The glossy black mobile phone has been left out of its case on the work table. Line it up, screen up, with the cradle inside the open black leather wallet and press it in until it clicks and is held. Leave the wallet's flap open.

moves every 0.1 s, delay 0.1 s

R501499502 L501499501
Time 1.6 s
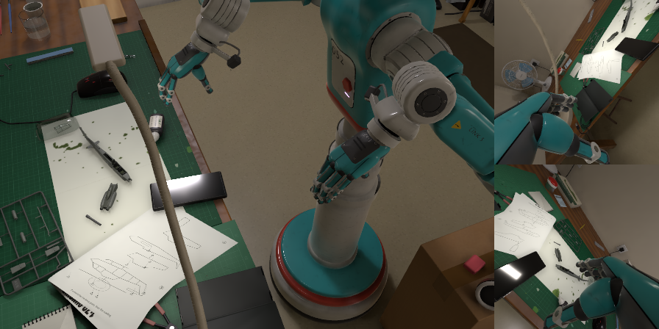C549 R471624396500600500407500464064t510492581i514569582m503570583r492570580l481569568e487603454 L529620343500600500593500536063t510508581i514431582m503430583r492430580l481431568e589616345

Lt500501500i500498500
Lt500505498i500493497m500496498r500498499
Lt500511494i500488493m500490494r500493496l500496498
Lt499514491i500482488m500487492r500487492l499492494
R501500501 Lt500512490i500489491m500488492r500487491l498488490
Li500492493m500491493l498489489
Li500495495r500494495l499493492
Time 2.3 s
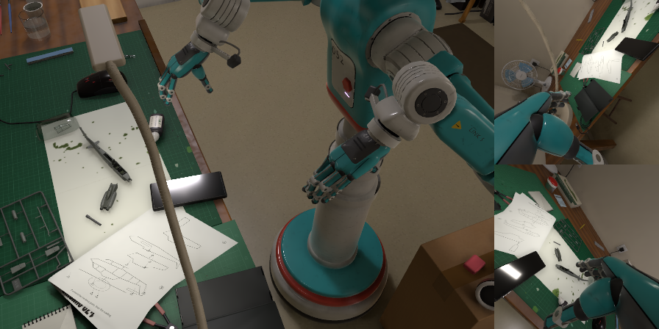C549 R471624396500600500407500464064t510492581i514569582m503570583r492570580l481569568e487602454 L529620343500600500593500536063t509522573i514416574m503417575r492418573l481424562e589616345

hold
Li500497496
Li500498497
Li500498497
Li500498497
Li500498497e495505498
Li501498497l500499498
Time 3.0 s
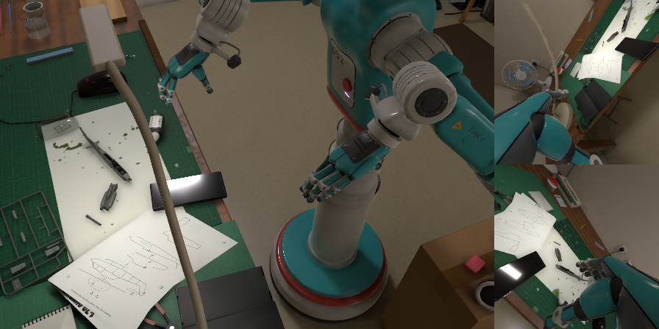C549 R471624396500600500407500464064t510492581i514569582m503570583r492570580l481569568e487603454 L529620343500600500593500536063t510525569i513413572m503412571r492412568l480418556e589616345

Li501498497e492507498
Li500498497e490509498
R500500505 L500501502t500497504i500512507m500508506r500508506l501504505
R498500515 L501508502t500490508i500512507m500511508r500511509
R497499528 L501517502t500490508i500512506m500501500r500510507l501507506
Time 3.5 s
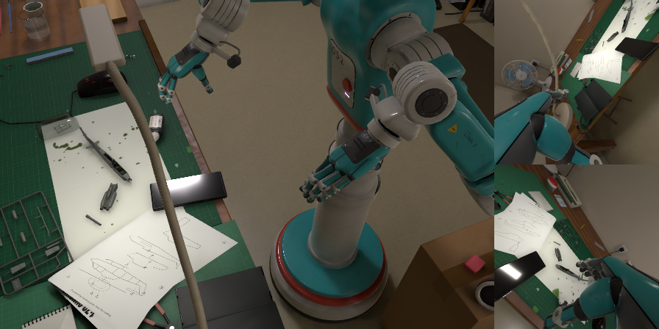C549 R471624396500600500407500464064t510492581i514569582m503570583r492570580l481569568e487603455 L529620343500600500593500536063t510524570i514415574m503414572r492414570l480419557e585620344

R495499543 L500532503t500502498i500502500m500497498r500503502l501502502
R493499553 L497543504500499501500t500501500i500498498m500504503r500502501l500503502
R492500557 L491545509500494502500t500502499m500504503l500501501
R492500557 L483540515501488503500t500497502m500505504
R492500556 L474531521503483505500t500495502m500503502e488506498
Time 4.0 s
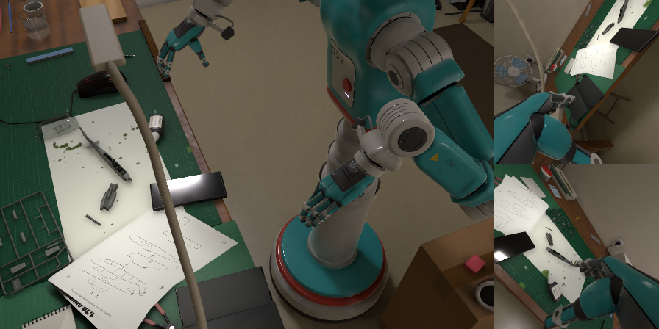C549 R468624418500600500407500464064t510492581i514569582m503570583r492570580l481569568e487605476 L527638345499600500592501539063t510519576i513427581m503421577r492423577l481425563e588632350

R492499553 L468522525503480507500t500487505i500505501m500504501e475496488
R494499545 L468515525503479508500t500499501i500497498m500501501
R495500538 L471511523503479507500t501501500
R497499529 L469509525503479507500t500504498
R498499520 L464508528503478507500t500501499
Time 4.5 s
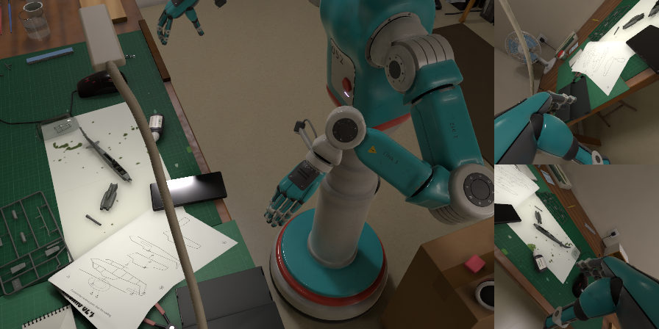C549 R464624443500600500407500464064t510492581i514569582m503570583r492570580l481569568e496607498 L511649357487599503572507569063t510513579i513428581m503424579r492424577l481425563e575634347

R499500511 L465506528503480507500
R500500505 L469505525502482506500i501498498
L472505523502484505500e459493510
L469507524503482506500i500498498e455467496
L466509523503478507500i500498498e451461501
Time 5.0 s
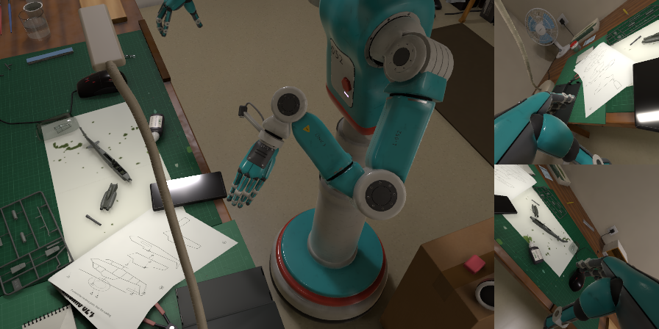C549 R463624449500600500407500464064t510492581i514569582m503570583r492570580l481569568e500607503 L493653371475597501543510590063t510514578i514426580m503423580r492424577l481425563e548644358

L463513521503476508500i500498498e454478520
L461516519503477508500i500498498e462496535
L467518513503482506500i500498498
L475518506502488504500i500498498
L484515501501494503500i500498498
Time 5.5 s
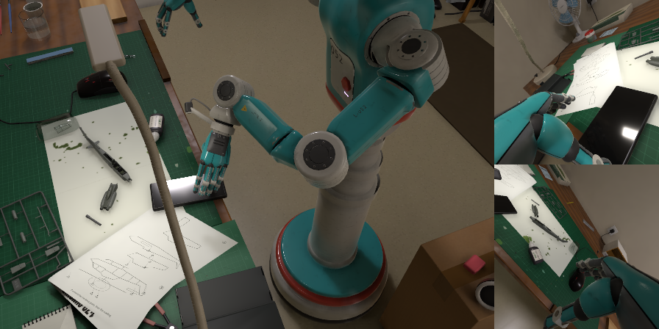C549 R463624449500600500407500464064t510492581i514569582m503570583r492570580l481569568e500606503 L473660381464593494505508600063t510514578i514426580m503423580r492424577l481425563e528635368

L490510500i500497498
L496504499
L500501499500500500500
hold
hold
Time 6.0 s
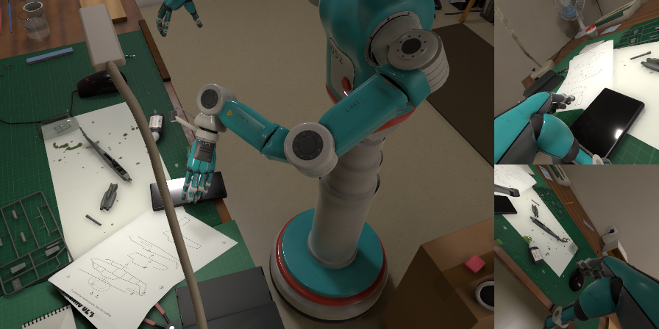C549 R463624449500600500407500464064t510492581i514569582m503570583r492570580l481569568e500606503 L468665381462592493499507600063t510514578i513426580m503423580r492424577l481425563e525636373

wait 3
R502499499 L502498500
L503498500
R502499499
hold
hold
L501500499
L501501499
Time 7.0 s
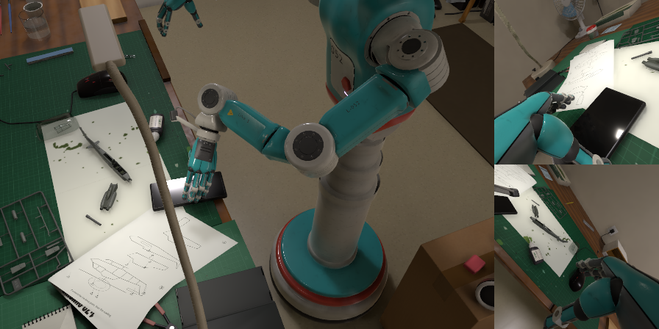C549 R464624449500600500407500464064t510492581i514569582m503570583r492570580l481569568e500606502 L468665381463592493499507600063t510514578i514425580m503423580r492424577l481425563e525636373

L501503500i500499499
L501505500
L501506500
L501505500i500498498
L501505500
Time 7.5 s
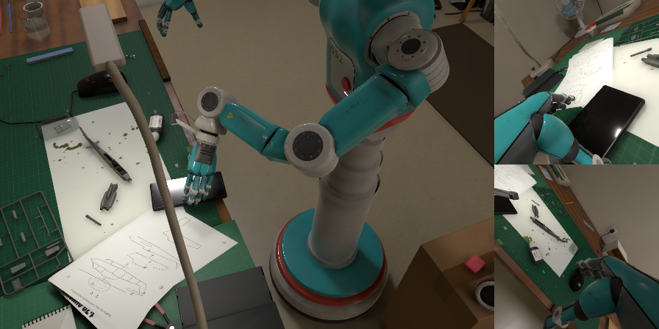C549 R464624449500600500407500464064t510492581i514569582m503570583r492570580l481569568e500606502 L468667381463593493499507600063t510514578i513426580m503423580r492424577l481425563e525636374

L501505500
L502505500i501498498
L502505500i501497498
L502505499
L501504499i500497498
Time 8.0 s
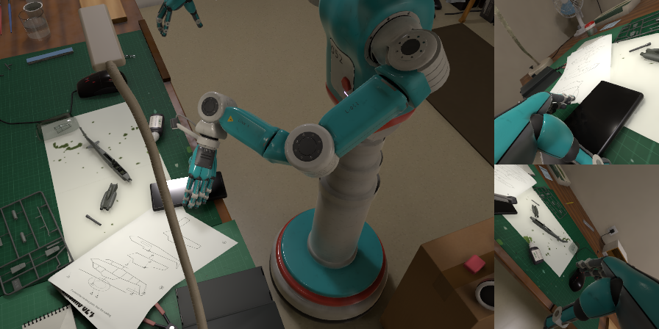C549 R464624449500600500407500464064t510492581i514569582m503570583r492570580l481569568e500606502 L468670381463592493499507600063t510514578i514426580m503423580r492424577l481425563e526638374

L501503499
L502503500
L502503500
L502502500i500498498
L501502499i500498498
